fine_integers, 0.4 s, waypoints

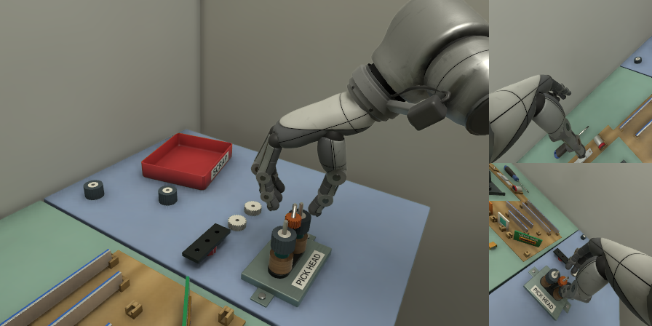R 509 -264 957, 1 1 -100, 91 42 2, 35, tips 14 25 134, 25 76 135, 7 76 136, -11 77 132. L 648 183 1101, 0 0 -100, -100 0 0, 104, tips 9 10 133, 25 -112 135, 6 -113 135, -11 -113 131. Base. Camera 302 77 1220, 58 -67 -48, -74 -67 5
50903,-26380,95739,16828,26418,194,3465,1438,2521,13430,2468,7609,13545,675,7603,13555,-1113,7676,13163,64831,18338,110095,22212,-22197,-33,10370,877,993,13309,2489,-11246,13485,650,-11257,13531,-1135,-11328,13127,0,0,0

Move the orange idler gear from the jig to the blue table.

50805,-26371,93791,16828,26469,171,3508,1411,2460,13382,2445,7682,13526,672,7519,13549,-1111,7681,13160,64870,18313,110071,22213,-22196,-43,10370,877,993,13309,2491,-11246,13485,652,-11258,13531,-1135,-11328,13127,5,-2,0
